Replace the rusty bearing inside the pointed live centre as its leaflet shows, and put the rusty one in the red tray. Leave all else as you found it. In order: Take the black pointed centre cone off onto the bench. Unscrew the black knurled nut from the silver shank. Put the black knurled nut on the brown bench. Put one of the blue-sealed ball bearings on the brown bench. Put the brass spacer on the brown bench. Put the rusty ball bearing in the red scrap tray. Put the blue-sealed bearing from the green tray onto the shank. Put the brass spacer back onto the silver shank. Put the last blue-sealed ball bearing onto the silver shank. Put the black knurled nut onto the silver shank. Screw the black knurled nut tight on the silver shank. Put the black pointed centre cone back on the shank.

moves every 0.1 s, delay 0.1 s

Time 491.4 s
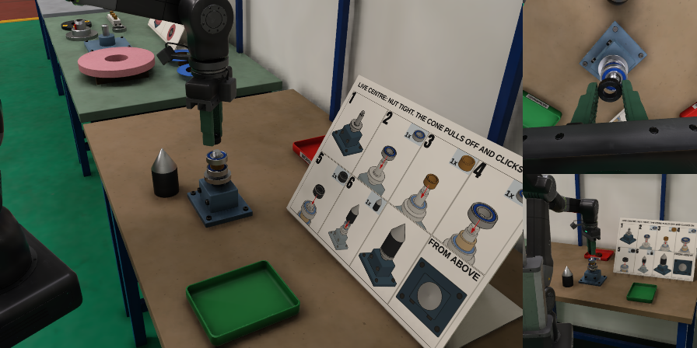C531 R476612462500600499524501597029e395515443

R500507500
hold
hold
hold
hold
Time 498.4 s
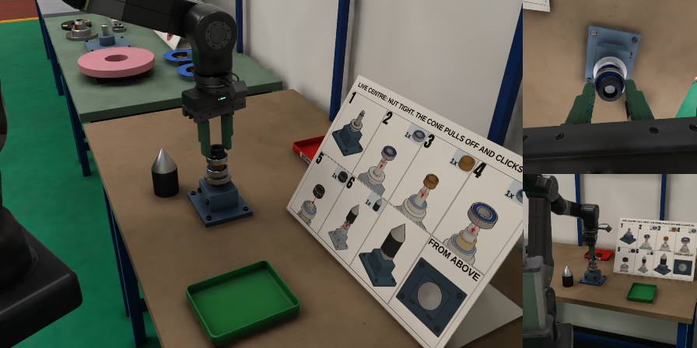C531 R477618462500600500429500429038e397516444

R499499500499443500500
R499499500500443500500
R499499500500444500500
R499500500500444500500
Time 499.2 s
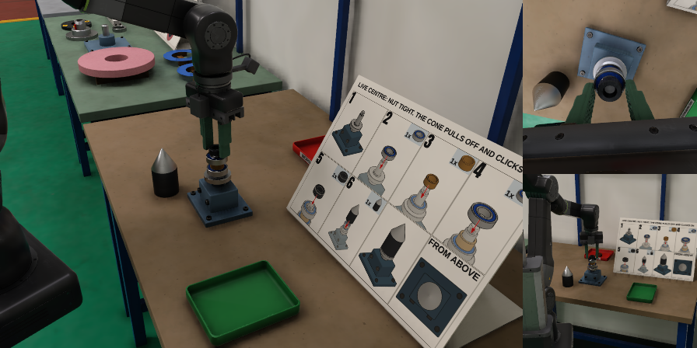C531 R477618462500600500577500437038e397516444

R500499500500443500500
R499500500500444500500
R499500500500444500500
R499499500500444499500
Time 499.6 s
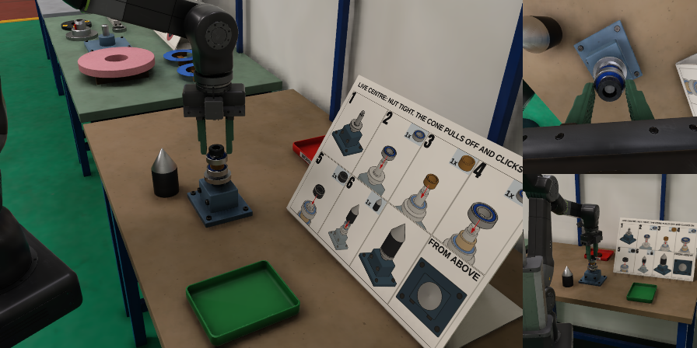C531 R477618462500600500599500515038e398516444

R499499500500444499500
R499499500500444500500
R499500500500444500500
R499500500500445500500
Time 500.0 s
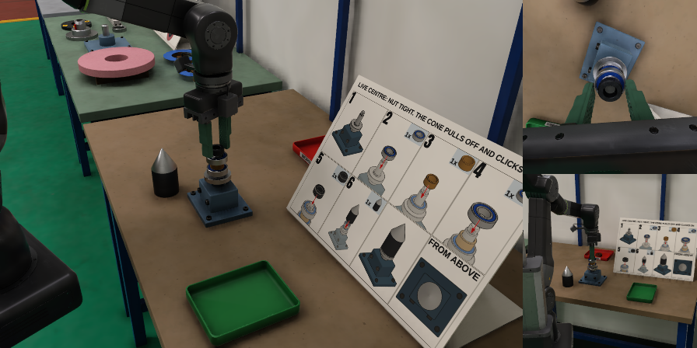C531 R477618462500600500555500583038e397516444

R499499500500462500500
R500499500500484500500
hold
R499500500500500499462
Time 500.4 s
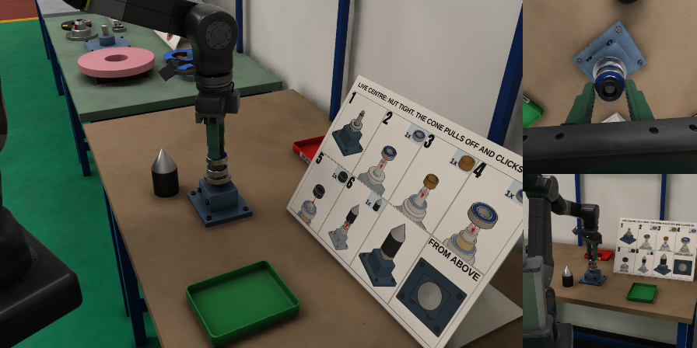C531 R477618462500600500513500599038e398516444

hold
hold
R499499500
R499499500500502500500
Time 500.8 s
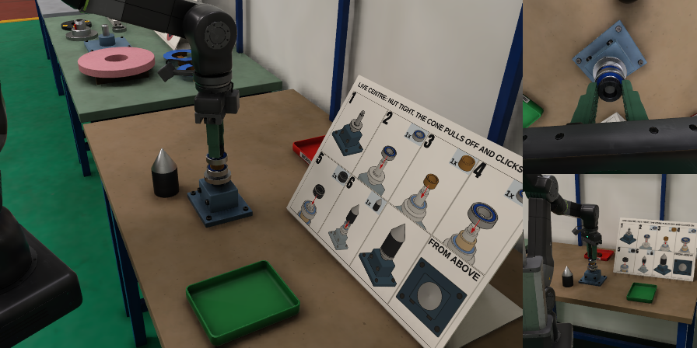C531 R477618462500600500513500599029e397516444

R499499500500513500500
R499499500500528500500
R499499500500542500500
R499499500500551500500
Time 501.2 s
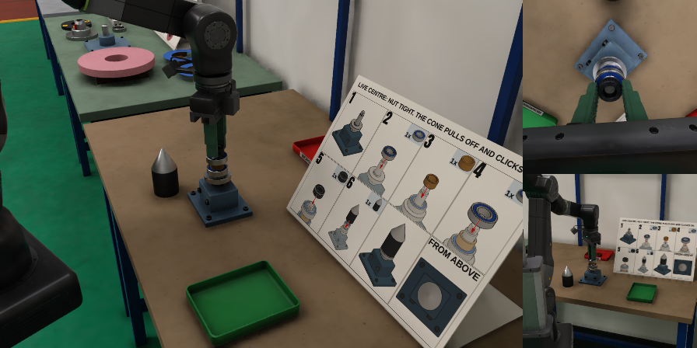C531 R477618462500600500541500591029e397516444

R499499500500555500500
R499499500500556500500
R499499500500556500500
R499499500500556500500
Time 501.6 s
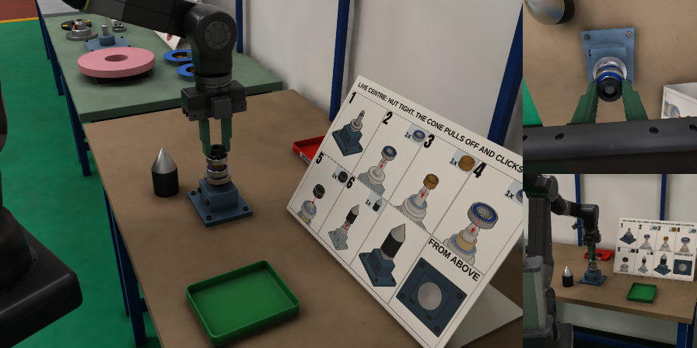C531 R477618462500600500594500533029e397516444

R499499500501556500500
R499499500501556500500
R499499500500557500500
R499499500500557500500
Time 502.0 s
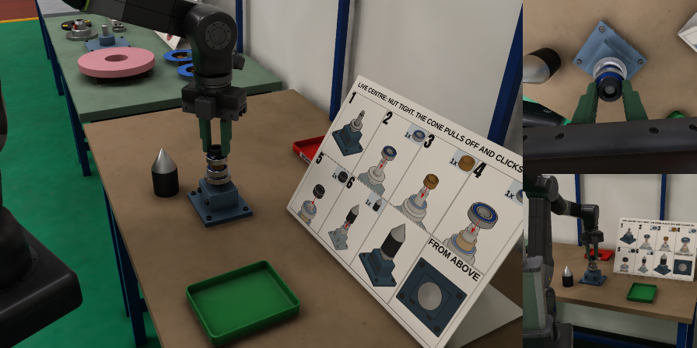C531 R477618462500600500588500453029e398516444

R499499500500556500500
R499499500500556500500
R499499500500556500500
R499499500500556500500
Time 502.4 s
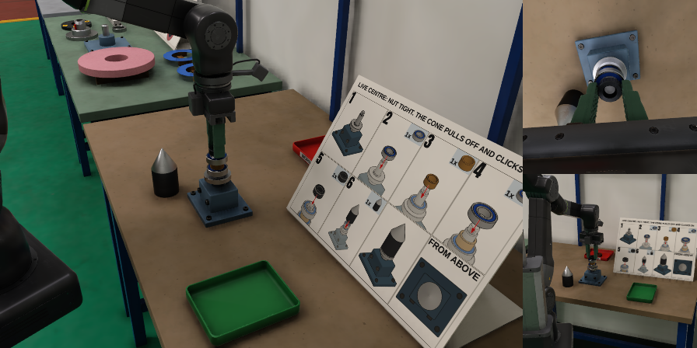C531 R477618462500600500524500403029e398516444

R499499500500557500500
R499499500500557500500
R499499500500556499500
R499499500500556499500
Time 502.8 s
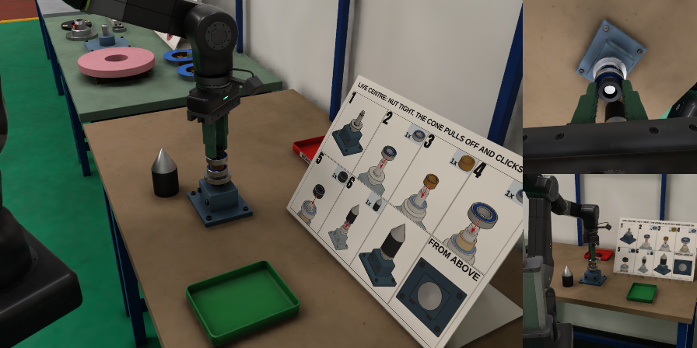C531 R477618462500600500444500417029e398516444

R499499500500556500500
R499499500500556500500
R499499500500557500500
R499499500500556500500
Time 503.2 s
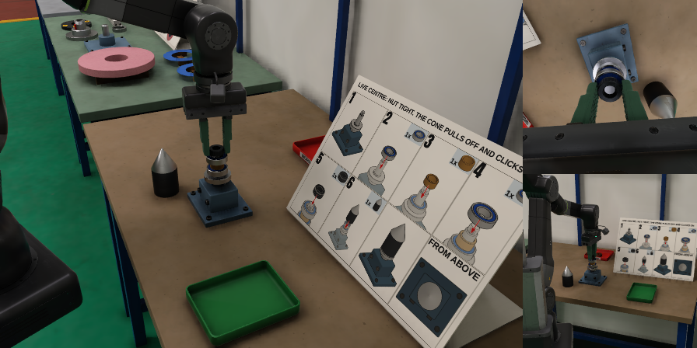C531 R477618462500600500401500486029e398516444

R499499500500550499500
R499499500500542499500
R499499500500526500500
R499499500500510500500
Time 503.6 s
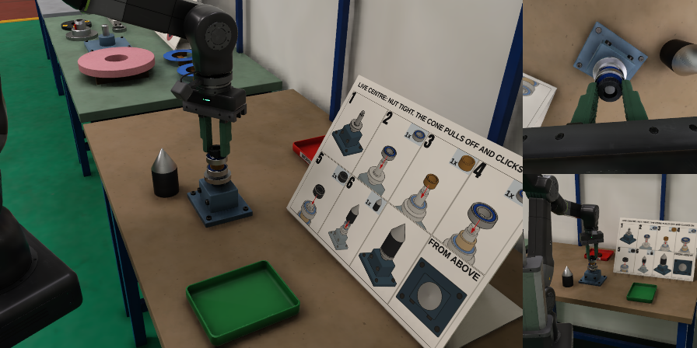C531 R477618462500600500414500552029e398516444

hold
hold
R499499500500500500515
R499499500500500500509
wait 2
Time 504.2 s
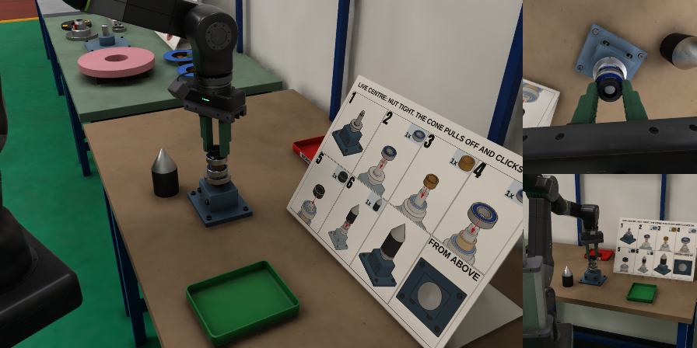C531 R477618462500600500417500555030e398516444

hold
hold
R499500500500494499500
R499500500500480499500
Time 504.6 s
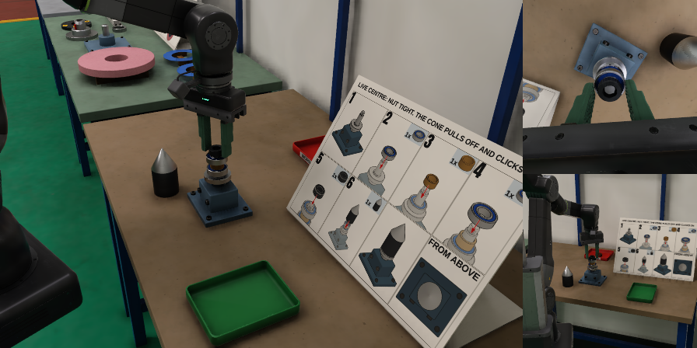C531 R477618462500600500416500554038e398516444

R499499500500465500500
R499499500500453500500
R499500500500447500500
R499500500500445500500
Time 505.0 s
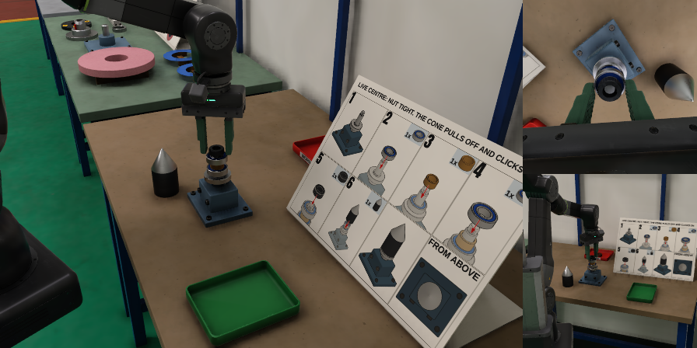C531 R477618462501600500400501501038e397516444

R499500500500444500500
R500499499500443500500
R499499499500443500500
R499499500499444500500
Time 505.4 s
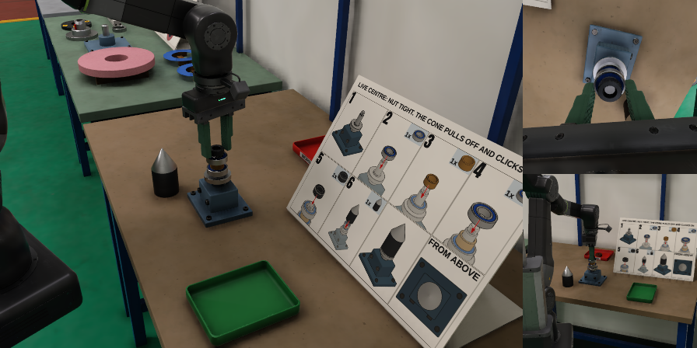C531 R477618462500600500432500427038e397516444

R499499500499444500500
R499500500500444500500
R499500500500444500500
R499499500500444500500
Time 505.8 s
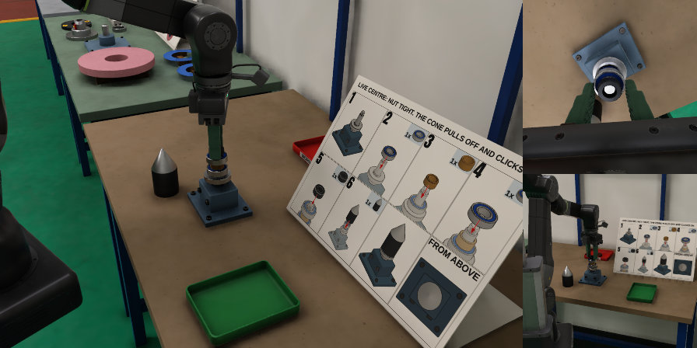C531 R477618462500600500508500400038e398516444

R499499500500444500500
R500500500500444500500
R499500500500443500500
R499499500500443500500
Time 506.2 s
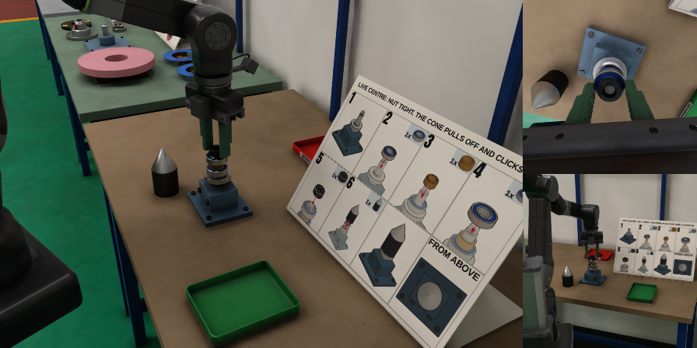C531 R477618462500600500580500439038e398516444

R499499500500444500500
R499499500500444499500
R499500500500444499500
R499499500499444500500
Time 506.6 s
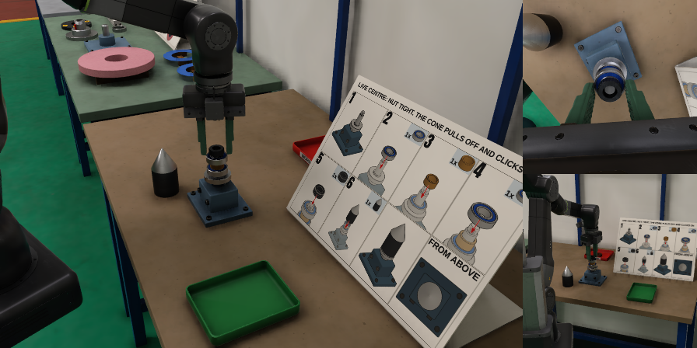C531 R477618462500600500598500519038e398516444

R499500500499444500500
R500499500500444500500
R499499499500446500500
R499499500500453500500
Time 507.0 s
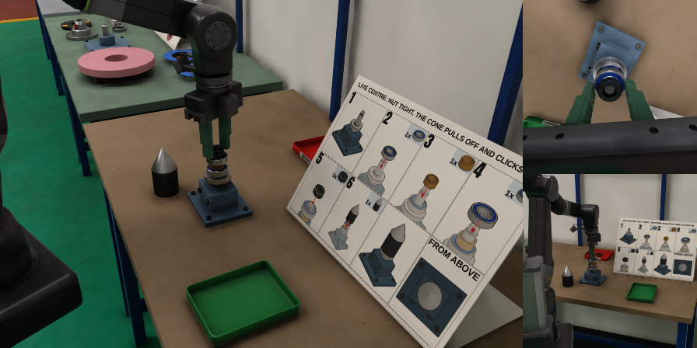C531 R477618462500600500553500585038e398516444

R499500500500466500500
R499500500500483500500
hold
R499499500
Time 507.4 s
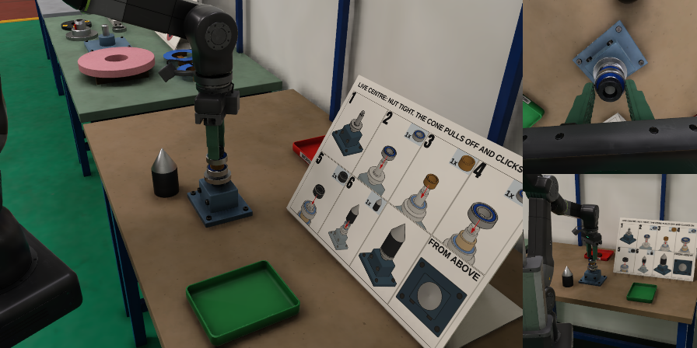C531 R477618462500600499514501599038e398516444

R499499500500500500462
hold
hold
hold
hold
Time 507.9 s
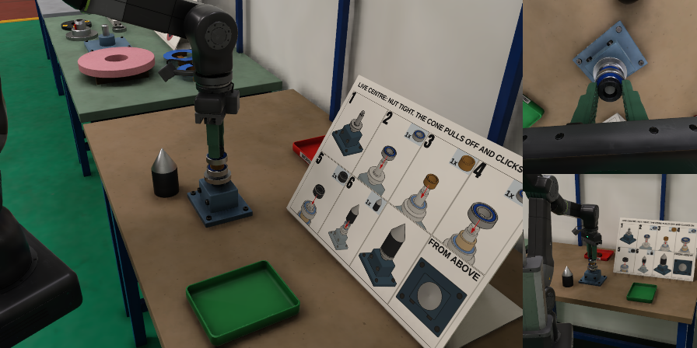C531 R477618462500600500514501599029e398516444

hold
R499499500500506499500
R499500500500520499500
R499500500501535500500
R499500500501547500500
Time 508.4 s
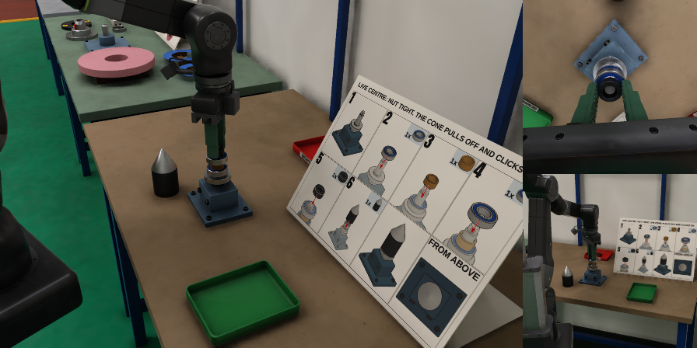C531 R477618462500600500533500594029e397516444

R499500500500553500500
R499500500500556500500
R499500500500556500500
R499500500500556500500
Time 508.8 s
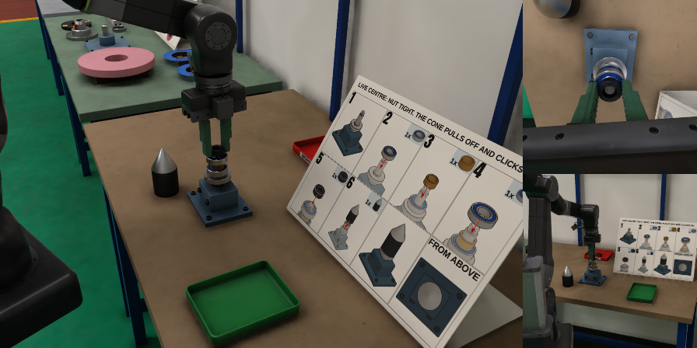C531 R477618462500600500590500543029e398516444

R499500500500557499500
R499500499500557499500
R499500499500556500500
R499500500500556500500
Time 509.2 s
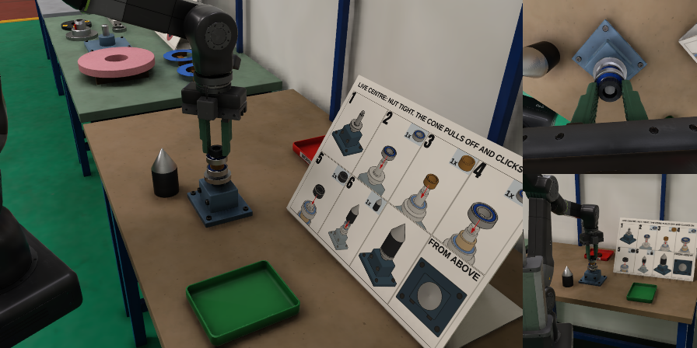C531 R477618462500600500592500462029e398516444

R499500500500556500500
R499500500500556500500
R499500500500557500500
R499500500500557500500
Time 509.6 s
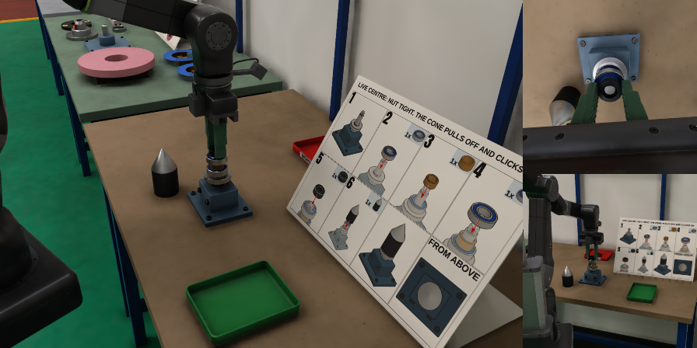C531 R477618462500600500534500406029e398516444

R499500500500556500500
R499500500500556500500
R499500500500556500500
R499500500500556500500
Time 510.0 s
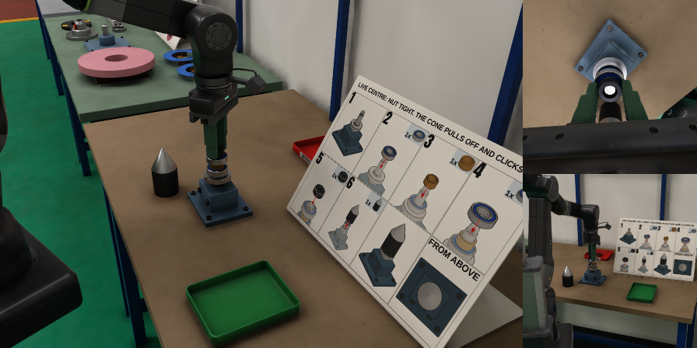C531 R477618462500600500453500412029e398516444

R499500500500557500500
R499500500500557500500
R499500500500556500500
R499500500500556500500
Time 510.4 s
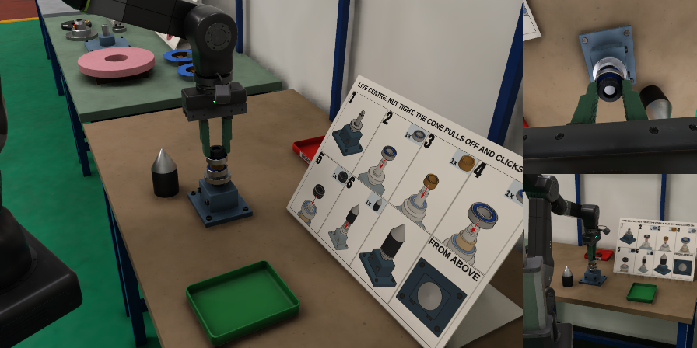C531 R477618462500600500403500476029e398516444

R499500500500554500500
R499500500500547500500
R499500500500534500500
R499500500500517500500
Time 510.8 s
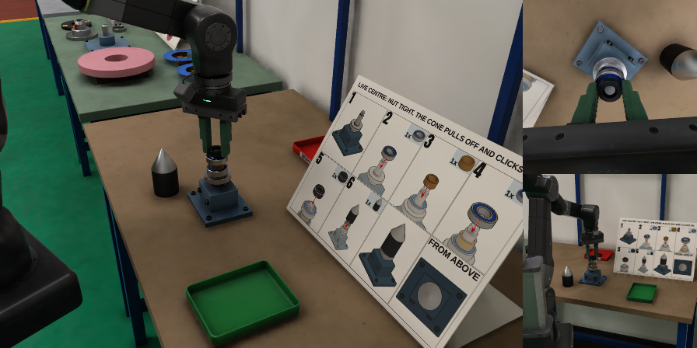C531 R477618462500600500412500547029e398516444

R499500500500505500500
R499500500500501500500
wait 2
R499499500500500500514
R499499500500500500509
hold
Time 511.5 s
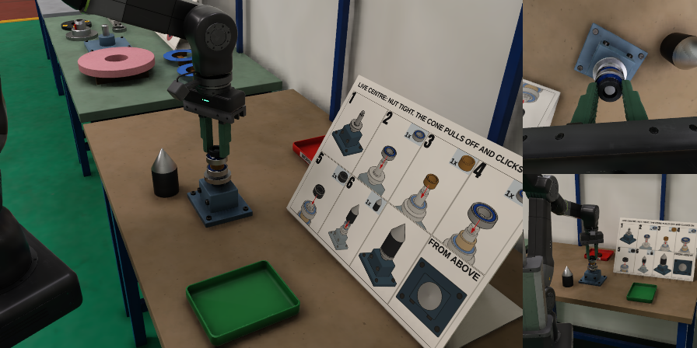C531 R477619462500600500417500555029e398516444

hold
hold
hold
R500500500500494500500
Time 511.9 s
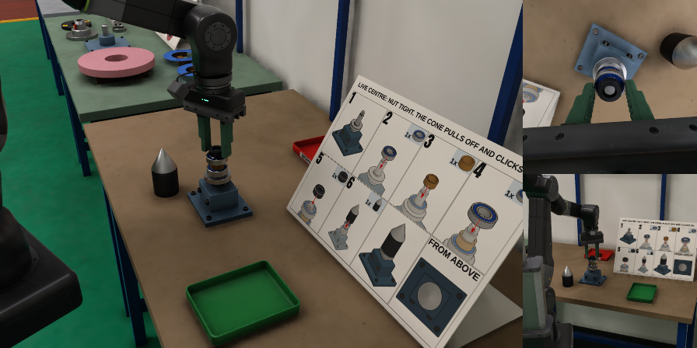C531 R477618462500600500417500555038e398516444

R500500500500480500500
R499500500500465500500
R499499500500453500500
R499499500500446500500
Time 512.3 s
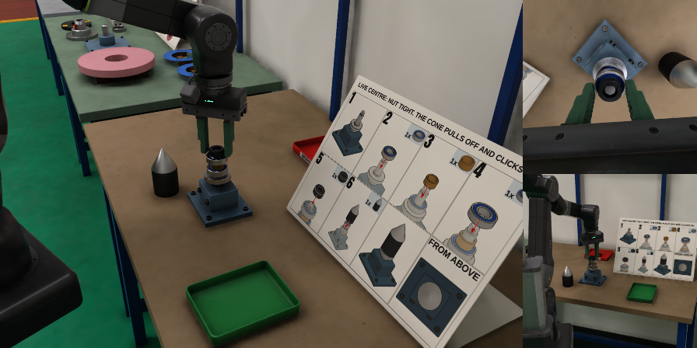C531 R477619462500600500402500521038e398516444

R499499500500444500500
R499500500500444500500
R499500500500444500500
R499500500500444500500
